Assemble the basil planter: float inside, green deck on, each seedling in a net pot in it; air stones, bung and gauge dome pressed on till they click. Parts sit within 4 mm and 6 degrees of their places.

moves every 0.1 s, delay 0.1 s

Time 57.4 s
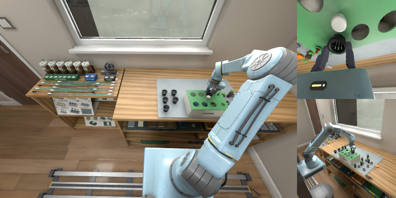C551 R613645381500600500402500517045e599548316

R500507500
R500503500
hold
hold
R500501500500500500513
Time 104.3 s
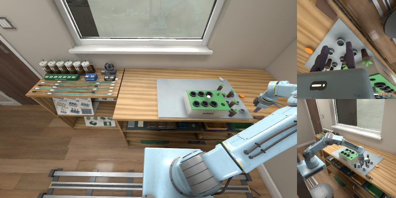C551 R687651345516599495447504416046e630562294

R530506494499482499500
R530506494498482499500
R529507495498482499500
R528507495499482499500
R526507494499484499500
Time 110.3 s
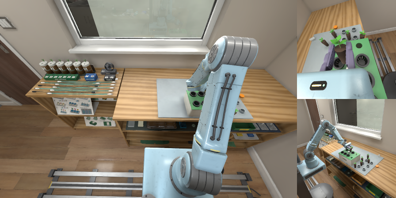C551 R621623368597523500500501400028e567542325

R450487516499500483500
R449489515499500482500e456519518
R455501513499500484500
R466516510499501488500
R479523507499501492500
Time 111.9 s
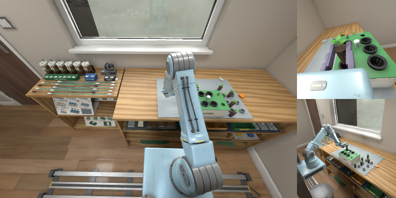C551 R591630377599488500500500400028e537563343

R500526500e504520513
R500524500
R500518500
R500512499
R500508500
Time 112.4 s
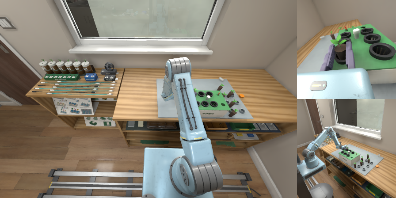C551 R591641378599488500500500400028e537572348

R500504500
hold
hold
R500501500500500500510
R500500500
R500500499
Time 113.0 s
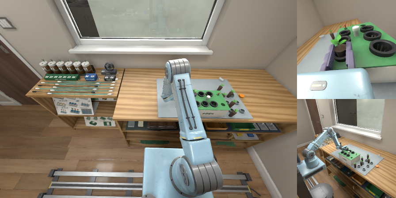C551 R591643378599488500500500400028e537573349

R499500498
R495499498
R489497499
R482489500
R482479501500500501500
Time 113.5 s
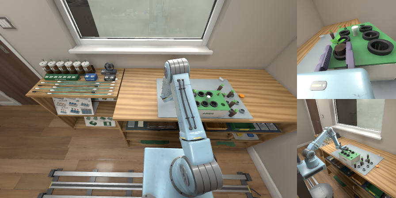C551 R589642377599488500500500400038e536573348

R497468501500501506500e507467482
R515463501501501511500e526456477
R526472501502501515500e536459477
R529487501502501518500
R531498502502502519500
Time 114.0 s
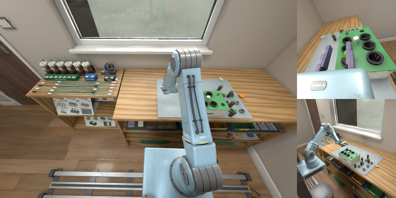C551 R590628378600503499499501400038e542555338

R532502501502502519508
R531505502502501519500
R530507501502501519500
R530508501502502519500
R530508502502502520500
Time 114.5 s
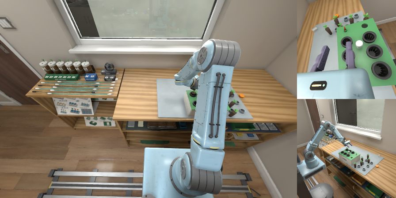C551 R607629378593538496495503400046e563546330

R530507502503501520500e538494482
R530507502503501519500e537497483
R530507502502501519500e535499484
R529507502502501519500e534502485
R529507501502502519500e535504485
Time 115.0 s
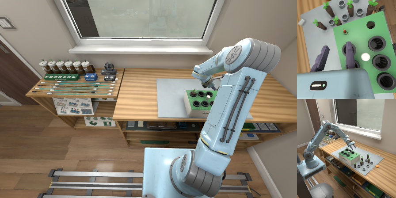C551 R624633379573568496491504400046e583543321

R529507502502502519500
R529506502503502520500
R528506502503501519500
R529506502502501519500
R529506502502501519500
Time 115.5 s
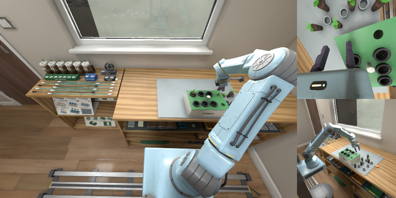C551 R640636380544590497486503401046e602548314

R528506501502502519500
R528507502502502519500
R525513502502501517500
R521518502502501515500
R514521501501501510500
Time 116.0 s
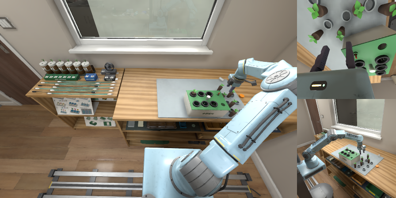C551 R655641381510599499483501401046e620563311

R508521501500500505500
R503515500500500502500
R501508500
R500504500
hold
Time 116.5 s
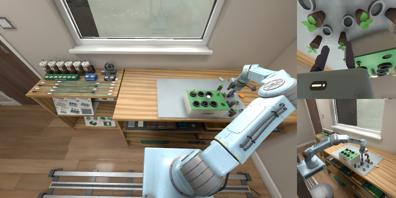C551 R659650382500600500482500402046e626572313

hold
hold
R500500500
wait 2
R496503500
R492507501
R488512503
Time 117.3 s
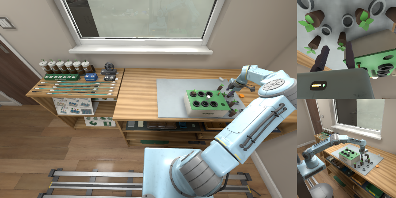C551 R658651382500600500482500402046e626572313

R487518503
R492519503e504509502
R497516502
R500511501
R500507501
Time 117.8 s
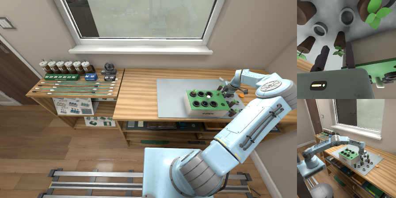C551 R654660383500600500482500402046e626575314

hold
R500501500
R500500500500500500479
hold
hold
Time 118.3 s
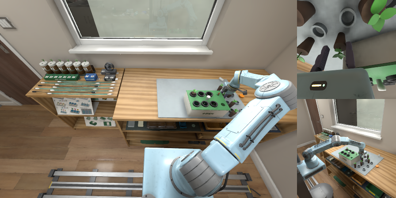C551 R654661383500600500482500402037e627576315

hold
hold
hold
R500500500500500500495
hold
hold
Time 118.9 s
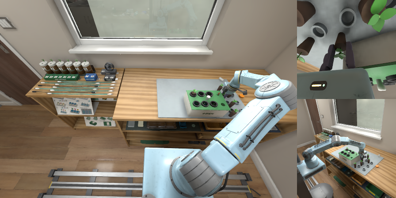C551 R654661383500600500482500402028e627576315

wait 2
R500495500
R500488500
R500477500
R499467500
R496457500500502500500
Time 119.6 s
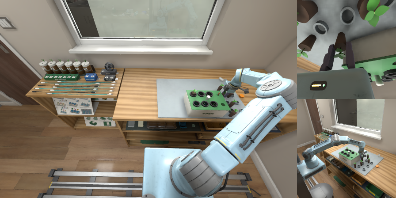C551 R654655383500600500482500402028e626573314

R490452499500503500500
R478455498500506500500
R468462497500509501500
R459471496499512501500
R453480495499513500500e478472491
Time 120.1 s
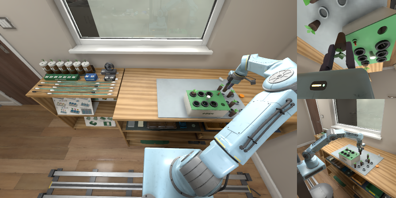C551 R645632382500600501473500404028e617558309

R450487495499514500500
R449489494500515500500
R449490495500515500500
R450492495500514500500
R457500495499512500500
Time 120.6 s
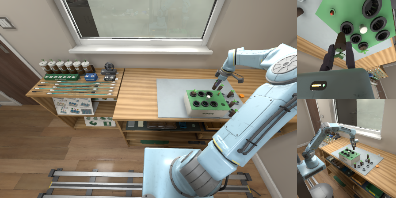C551 R618624379500600500448500414028e604543305

R465509496499510501500
R478515498500507501500
R490517499
R497513500500501500500
R499508500
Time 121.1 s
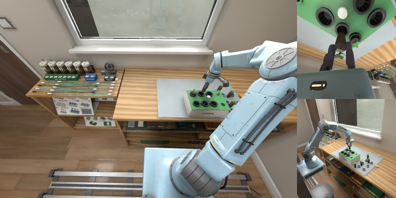C551 R602629378500600500436500424028e597539306

R500503500
R501501500
hold
R500500500
hold
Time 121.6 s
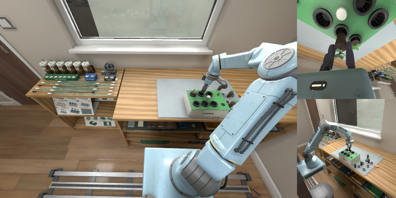C551 R602631378500600500435500424028e597540307

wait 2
R501505500
R501512500
R500521500
R500526500e510512509
R500524500
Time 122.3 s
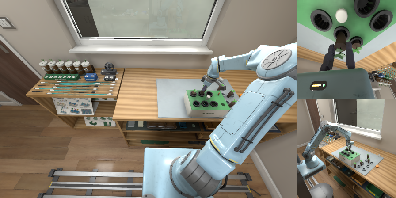C551 R602636378500600500435500424028e598542309

R500519500
R499512500
R500507500
R500503500
R500501500
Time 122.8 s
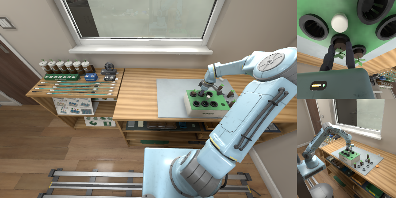C551 R602645378500600500435500424028e601546312

hold
hold
R500501500500500500510
R500500500
hold
hold
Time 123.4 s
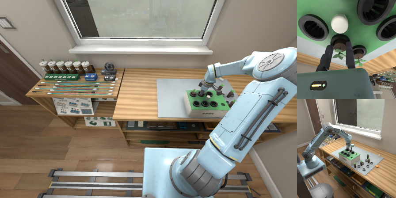C551 R602645378500600500435500424039e601546312

hold
R499500499
R498497498
R499492499
R502483499
R507473499500499500500
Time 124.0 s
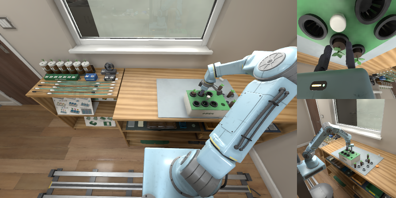C551 R601644377500600500435500424039e601545311

R518472496500497500507
R534482493500495500500
R546495490500493500500
R551505489500493500500
R551510489500493500500
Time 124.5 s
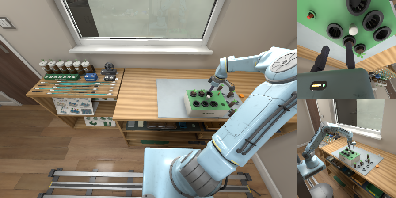C551 R615633374500600500441500419046e604543304

R551512489500492500500
R551511489500492500500
R551511489500493500500e527520492
R550511489501493500500
R550511489501492500500
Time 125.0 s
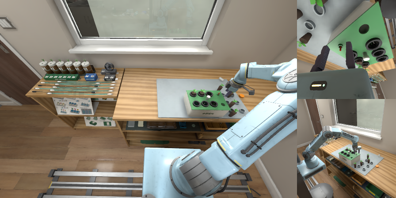C551 R643639368500600499453499412046e618552301

R546511490500493500500
R542511491500494499500
R532512494500495499500
R520515496500497500500
R510514498
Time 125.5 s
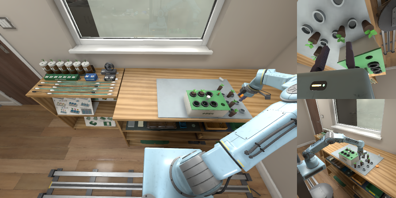C551 R667645364500600500464500407046e628563299

R504509499
R500505500
hold
hold
R500500500
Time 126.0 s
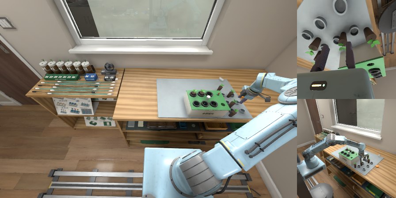C551 R669650363500600500465500406046e631566299

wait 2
R497503501
R492506502
R488512504
R487517505
R492519504
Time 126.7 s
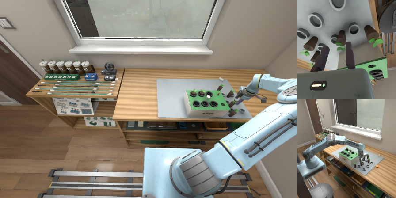C551 R666654364500600500465500406046e630567300

R497517503
R500512502
R500507501
R500503500
hold
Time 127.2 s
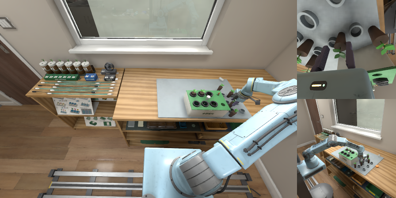C551 R664661365500600500465500406046e631570303

R500500500
R500499500500500500479
hold
hold
hold
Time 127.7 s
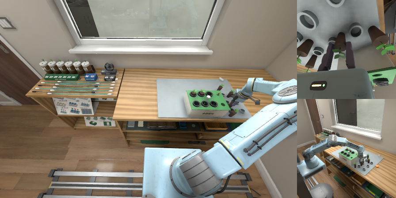C551 R664661365500600500465500406029e631570303

hold
hold
R500494500500500500495
R500487500e498494496
R498475501e495488494
R494464501e491481494
